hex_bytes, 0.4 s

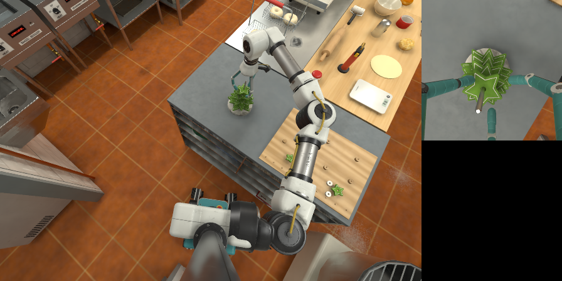R 173 839 608, 2 100 0, -68 1 -73, 64, tips 0 -39 200, 33 19 200, -33 19 200. Base. Camera 1021, 0 93 36, 100 0 0

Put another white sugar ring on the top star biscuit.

C5B96E8217F37ED776B2D8008577FB7A67C97F38547D07FA800800800
